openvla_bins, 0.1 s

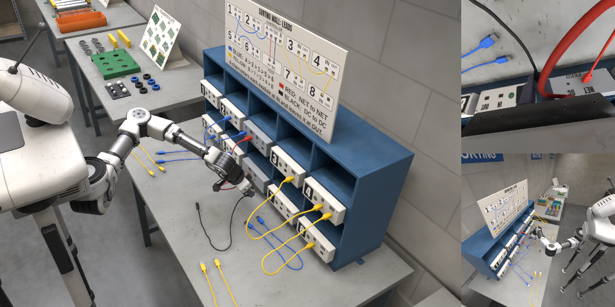R 75 154 1555, 43 53 73, -49 -53 69, 12. Base. Camera 1173, 0 -78 -62

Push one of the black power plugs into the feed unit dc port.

126 122 137 128 128 128 0 128 128 128
